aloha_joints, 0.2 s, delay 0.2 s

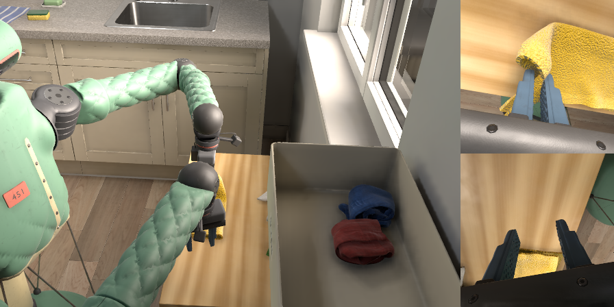R joints 93 33 -85 120 -82 87 143, 606 21 113, -4 13 -99, -83 -56 -4, 44. L joints 66 72 -60 138 91 -97 80, 520 311 67, 1 -6 -100, 27 -96 6, 9. Torso joints 464. Camera 897 -750 933, -23 79 -56, 96 29 3
[1.157, 1.249, -1.046, 2.401, 1.587, -1.697, 1.399, 0.09, 1.630, 0.573, -1.492, 2.089, -1.438, 1.510, 2.496, 0.40, 0.464]

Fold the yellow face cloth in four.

[1.213, 1.112, -1.044, 2.384, 1.609, -1.785, 1.497, 0.05, 1.630, 0.572, -1.492, 2.089, -1.438, 1.510, 2.497, 0.40, 0.464]
